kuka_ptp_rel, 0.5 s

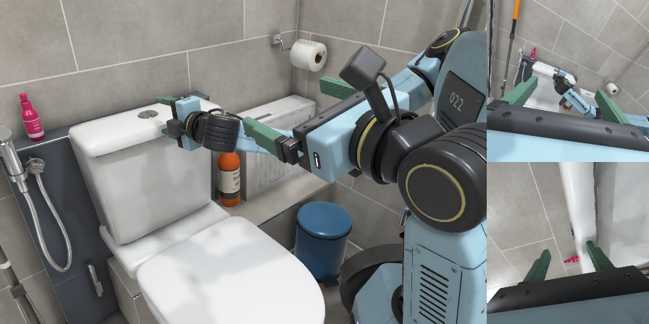R joints 49 -11 -26 63 -63 -74 -24, 686 -163 363, 76 -64 -12, -9 8 -99, 68. L joints 33 25 17 134 -97 83 8, 403 201 544, 59 -80 -7, -77 -59 23, 110. Torso joints 58. Camera 427 610 710, 8 -85 -52, -100 -9 0

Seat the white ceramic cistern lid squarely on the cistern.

R: PTP_REL {A1 3.40, A2 1.65, A3 1.49, A4 -6.28, A5 1.17, A6 3.89, A7 2.52}
R: GRIP(67.9)
